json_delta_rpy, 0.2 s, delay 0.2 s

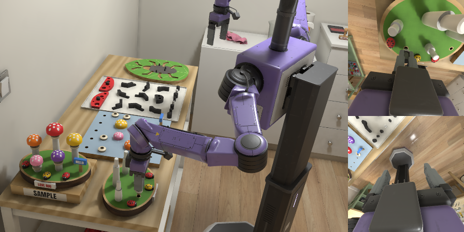R 397 -150 358, 0 0 -100, 0 -100 0, 94. L 202 561 80, 0 0 -100, 49 -87 0, 13. Camera -463 1342 983, 49 -70 -52, -79 -61 8

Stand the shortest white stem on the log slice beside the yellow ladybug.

{"left": {"position": {"x": 0.1, "y": 0.6, "z": -7.1}, "grip": 0.00}}
